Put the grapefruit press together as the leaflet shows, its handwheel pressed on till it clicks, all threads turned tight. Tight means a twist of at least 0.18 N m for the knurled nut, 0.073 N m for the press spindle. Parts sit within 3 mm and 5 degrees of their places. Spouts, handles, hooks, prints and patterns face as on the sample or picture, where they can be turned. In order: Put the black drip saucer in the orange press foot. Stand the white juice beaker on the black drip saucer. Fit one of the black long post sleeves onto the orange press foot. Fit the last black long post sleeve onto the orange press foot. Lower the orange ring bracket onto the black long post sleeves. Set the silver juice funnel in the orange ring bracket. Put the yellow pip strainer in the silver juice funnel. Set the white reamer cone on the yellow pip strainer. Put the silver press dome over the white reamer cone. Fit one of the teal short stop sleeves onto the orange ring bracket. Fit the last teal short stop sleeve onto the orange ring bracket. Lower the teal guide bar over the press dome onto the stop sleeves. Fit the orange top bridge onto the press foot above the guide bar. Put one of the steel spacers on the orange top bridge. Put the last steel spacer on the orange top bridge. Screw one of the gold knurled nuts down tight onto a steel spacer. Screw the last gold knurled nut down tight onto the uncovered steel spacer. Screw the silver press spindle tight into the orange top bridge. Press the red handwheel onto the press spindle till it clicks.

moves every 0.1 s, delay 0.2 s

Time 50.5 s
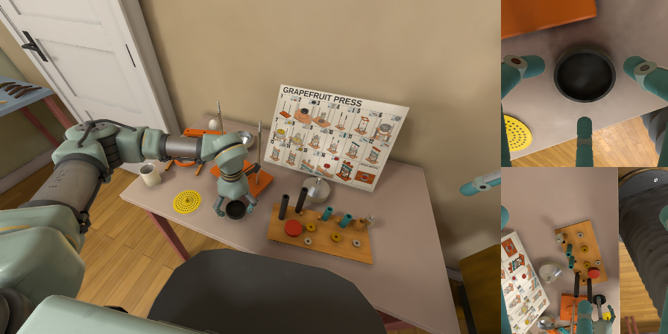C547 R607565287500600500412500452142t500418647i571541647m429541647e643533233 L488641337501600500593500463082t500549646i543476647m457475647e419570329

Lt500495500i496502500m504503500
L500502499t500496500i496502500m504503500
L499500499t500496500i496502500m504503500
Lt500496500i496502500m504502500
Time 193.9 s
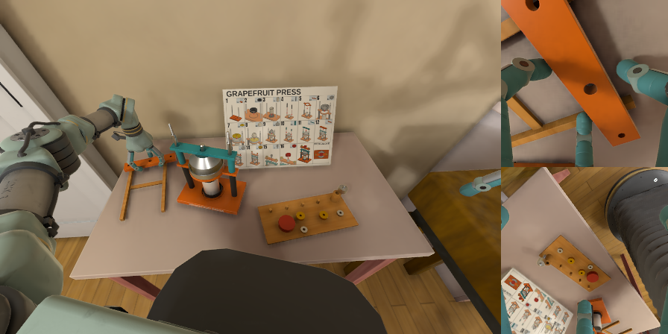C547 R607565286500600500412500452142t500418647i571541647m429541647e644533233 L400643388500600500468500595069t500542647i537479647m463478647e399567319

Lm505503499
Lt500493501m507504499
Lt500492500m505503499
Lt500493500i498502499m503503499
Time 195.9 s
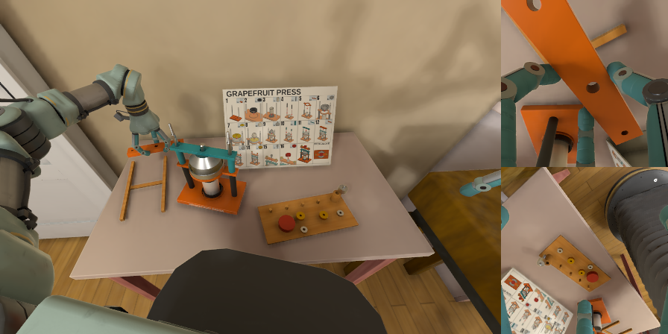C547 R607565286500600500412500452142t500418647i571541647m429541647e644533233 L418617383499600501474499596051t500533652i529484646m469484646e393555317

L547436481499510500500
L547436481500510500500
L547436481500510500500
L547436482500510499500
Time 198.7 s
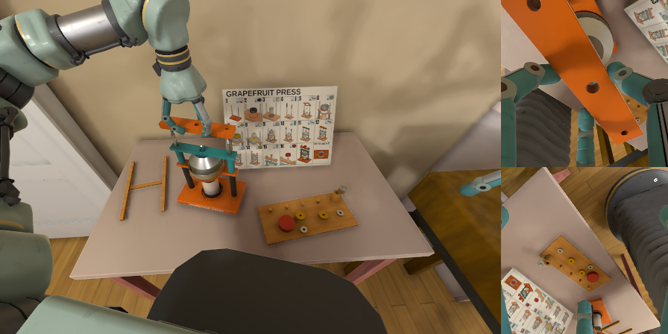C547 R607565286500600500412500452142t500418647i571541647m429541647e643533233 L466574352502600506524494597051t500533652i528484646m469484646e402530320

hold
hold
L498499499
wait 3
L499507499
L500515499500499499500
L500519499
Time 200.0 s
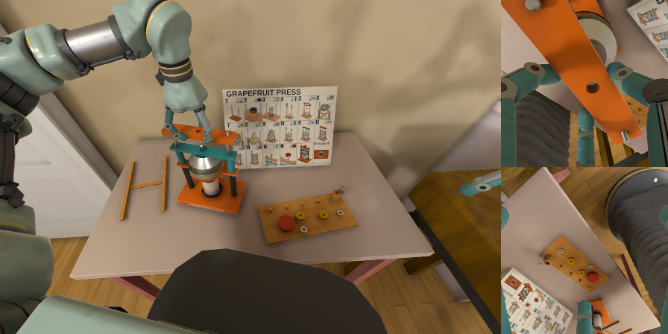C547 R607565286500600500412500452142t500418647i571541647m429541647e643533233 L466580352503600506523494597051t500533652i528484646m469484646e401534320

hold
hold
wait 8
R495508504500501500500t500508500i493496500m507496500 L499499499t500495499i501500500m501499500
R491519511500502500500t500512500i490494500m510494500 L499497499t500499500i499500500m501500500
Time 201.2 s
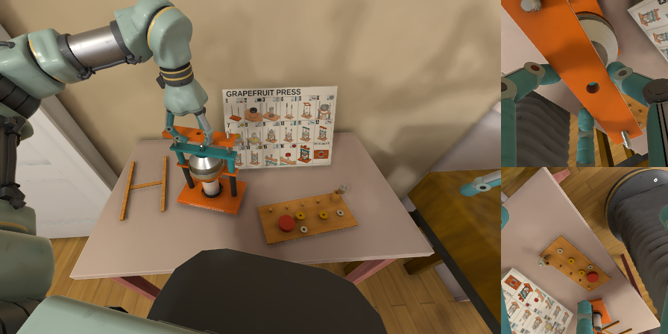C547 R607565286500600500412500452142t500418647i571541647m429541647e643533233 L466581352503600506523494597051t500533652i528484646m469484646e401535320

R485534520500503500500t500511500i490495500m510495500 L499487499t500502500i501500500m498500500
R481545528500504500500t500508499i491495499m509495499 L497475497500498500500t500503500i502500500m496500500
R477553533500505500500t500506500i491495500m509495500 L484467489500490500500t500504499i504499500m495499500
R475557534500505500500t500505500i491494500m509494500 L469467477499480500500t500507497i507496500m493496500
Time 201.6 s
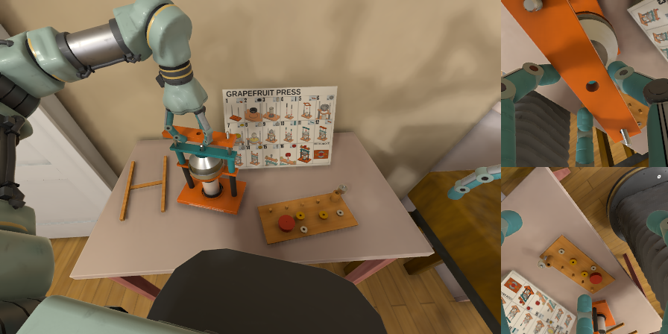C547 R604572291500600500411500454123t500431647i560535647m440535647e643535236 L466579352503600506523494597053t500535652i529482646m469483646e401534320

R474558535501505500500t500506500i490494500m510494500 L452475466497470499500t500512495i512493500m489492500
R474558535501505500500t500507500i490494500m510494500 L443483458497465499500t500507496i509495500m492494500
R474558536501506500500t500508500i490494500m510494500 L438489455496461499500t500501498i503498500m498497500
R475558535501506500500t500508500i490494498m510494498 L438491455497461500500t500497499i498501500m503500500
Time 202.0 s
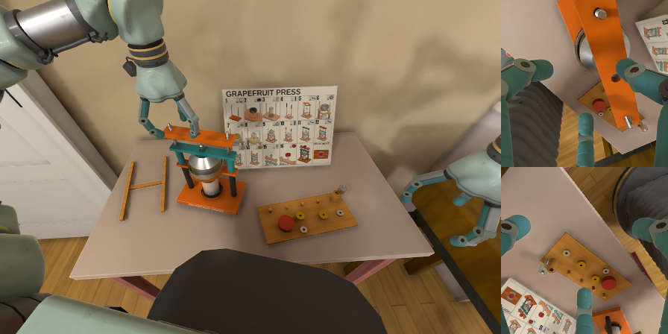C547 R596591303500600499409500459099t500438647i548528647m452528647e641541249 L456569345502600505500495600074t500544648i538478647m459478647e395529314

R475559536501506500500t500508500i490494494m510494494e482529541 L441491457497462500500i496502500m505502500
R476559536501505500500t500508500i490494490m510494490 L446492461497465501500t500498500m505503500
R476559536501505500500t500508500i489494488m511494488 L458494469497472501500t500499500
R476558535501505500500t500512494i490495492m510495492 L470496477498480501500i499501500m502501500
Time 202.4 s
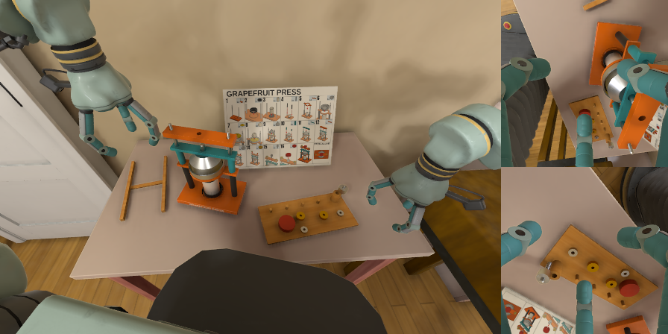C547 R588612315500600499406500466072t500448647i535520643m465520643e637551263 L435567330501600503457498590071t500543647i538478647m461478647e379532299

R477555533501505500500t500512491i492495496m508495496 L484497487
R480550530501505500500t500511489i498499499m502499499
R485539523t500511491i497498499m503498499 L499498498499499500500
R489527516501502500500t500509494
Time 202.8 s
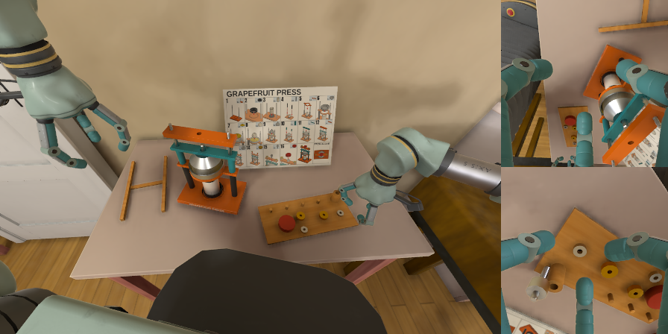C547 R580631327500600499404500471045t500463640i524514633m476514633e629562276 L426565323500600501437499578068t500542647i537479647m463479647e371535289

R494514508t500507498
Rt500499502i493496496m507496496
R500500500t500494502i499500500m501500500
Rt500502499
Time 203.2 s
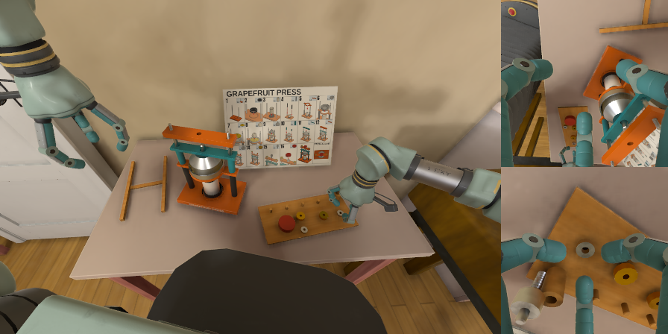C547 R576641333500600500403500474035t500473633i522512632m478512632e623569281 L425565323500600500437500578068t500542647i537479647m463479647e371535288

hold
hold
hold
Ri501500500m499500500
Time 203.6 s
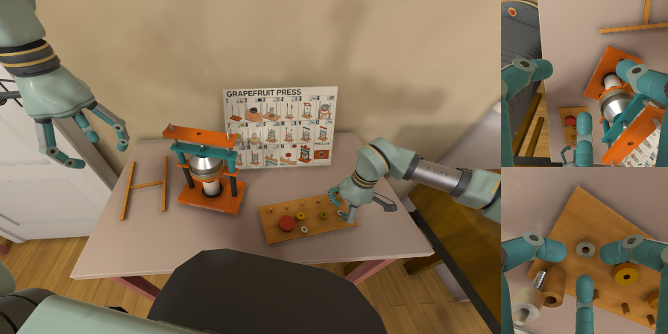C547 R576641333500600500403500474033t500474633i521512632m479512632e623570282 L425565323500600500437500578068t500542647i537479647m463479647e371535288

R501499499 L501498498
R502499499
hold
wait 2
R499505499500501500500 L501499499
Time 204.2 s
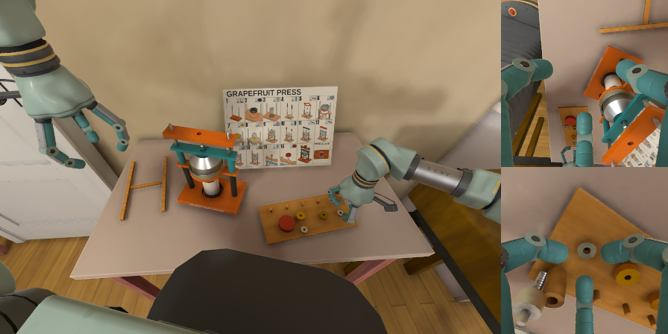C547 R576641333500600500403500474034t500475632i522512632m478512632e623570281 L425565323500600500437500578068t500542647i537479647m463479647e371535289

R497512499
R497518499
R499518499
R500512499
hold
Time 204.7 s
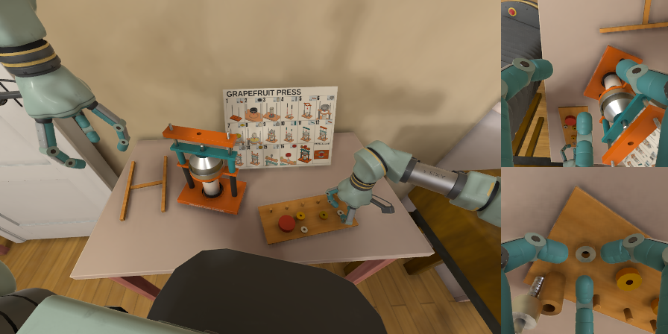C547 R575644333500600500403500475034t500475632i522512632m478512632e622572282 L426565323500600500437500578068t500542647i537479647m463479647e371535289

hold
hold
R501499499
hold
hold
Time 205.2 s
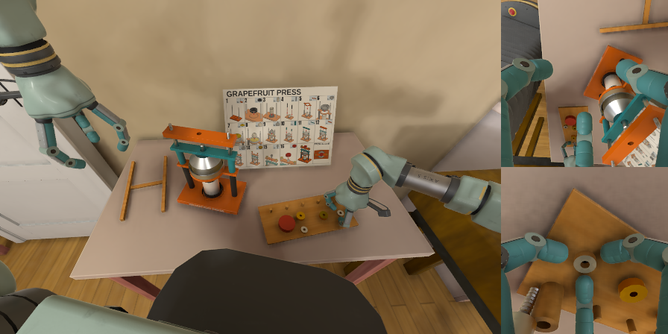C547 R575648333500600500403500475034t500475632i522512632m478512632e621574282 L426565323500600500437500578068t500542647i537479647m463479647e371535289

Rt500505500i496498500m504498500
hold
Rt500504500i496498500m504498500
Rt500503500i496497500m504498500
Rt500503500i496497500m504498500
Rt500503500i496498500m504497500
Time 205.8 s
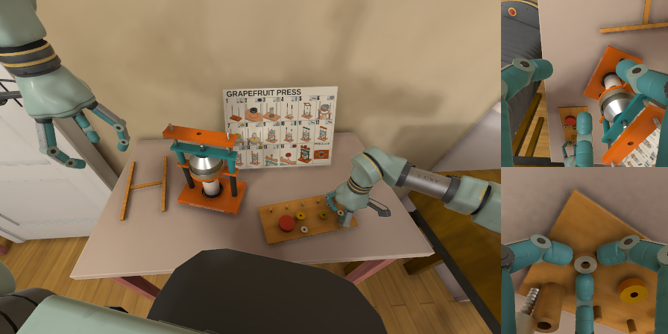C547 R575648333500600500403500475025t500479632i518511632m482511632e621574282 L426565323500600500437500578068t500542647i537479647m463479647e371535289

Rt500504500i496498500m504497500
Rt500504500i495498500m504497500
Rt500500499i498499498m502499498
Rt500502497i496497496m505498496
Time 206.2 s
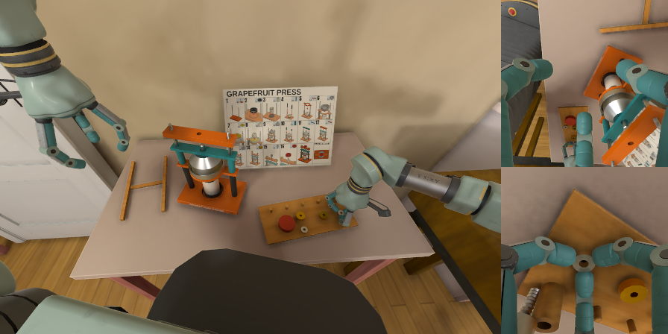C547 R576648333500600500403500475017t500483633i514508633m486508633e621574282 L426565323500600500437500578068t500542647i537479647m463479647e371535289

hold
Rm504498497
Rt500502499i498499499m502498499
Rt500501499m501499499
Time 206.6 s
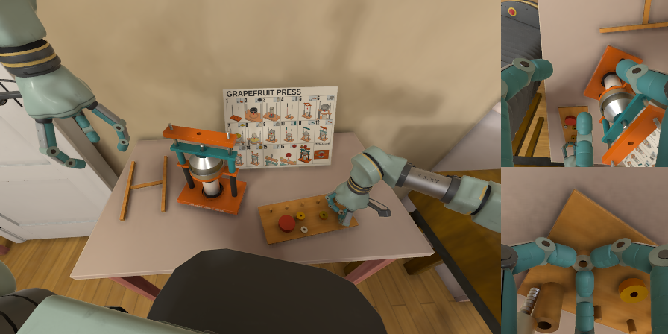C547 R576648333500600500403500475015t500483632i513507632m487508632e621574282 L426565323500600500437500578068t500542647i537479647m463479647e371535289

hold
hold
R499487499
R495475500
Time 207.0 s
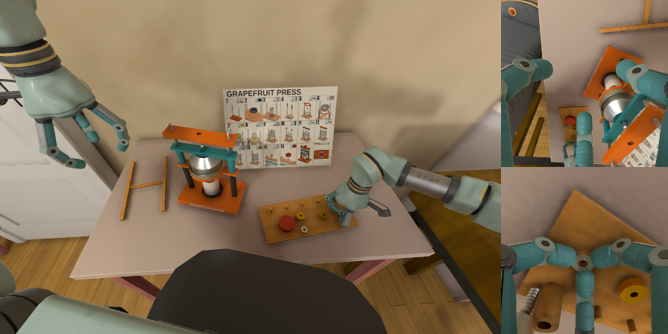C547 R576648333500600500403500475016t500482632i513508632m487508632e621574282 L426565323500600500437500578068t500542647i537479647m463479647e371535289

R481461503
R465456505t500501500i498499499m502498499
R451452508t500502500i498499499m502498499
R444452510t500503502i498498502m502499502
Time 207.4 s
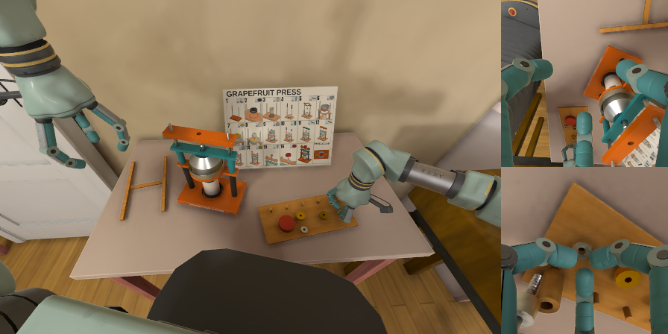C547 R574642333500600500403500475013t500484631i512507631m488507631e621571283 L426565323500600500437500578068t500542647i537479647m463479647e371535289

R443451511t500503502i498499502m502499502
R443451511t500504501i497498502m503499502
R445449511500500501500t500505500i496498500m504498500
R455458508t500505500i495497500m504498500
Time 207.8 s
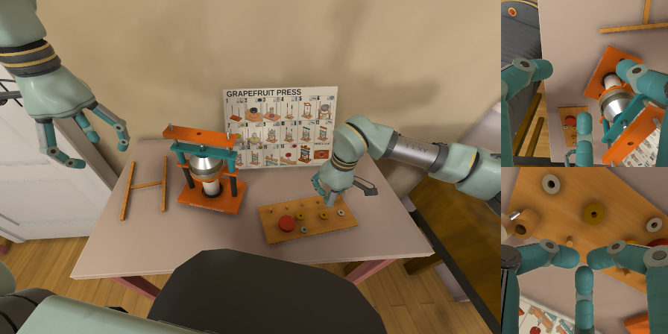C547 R556626337501600500403501475008t500486633i510505632m490506632e612563293 L426565323500600500437500578068t500542647i537479647m463479647e371535289

R473473504t500505500m504497500
Rt500505500m504498500
Rt500503498i496498497m504498497
Rt500503497i494497496m505497496
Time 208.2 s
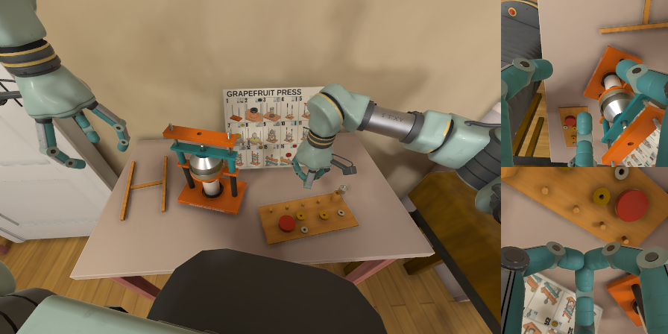C547 R541612340500600500403500475000t500492633i506504634m493504633e600554302 L426566323500600500437500578068t500542647i537479647m463479647e371535288

Rt500504497
Rt500504498
hold
R508505497500502500500t500500499i498499498m501499498
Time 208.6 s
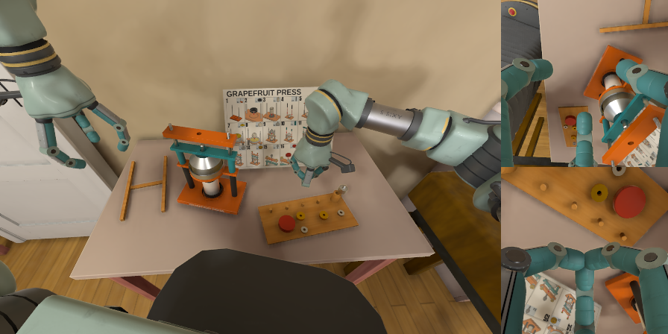C547 R540611340500600500403500475000t500492633i506503634m493504633e599554302 L426565323500600500437500578068t500542647i537479647m463479647e371535289

R518513495500505500500t500491500i507504498m493504499
R534525492500509500500t500484500i514508498m487508499
R546535490500512500500t500485501i514508500m486508500
R555542488500515500500t500491499
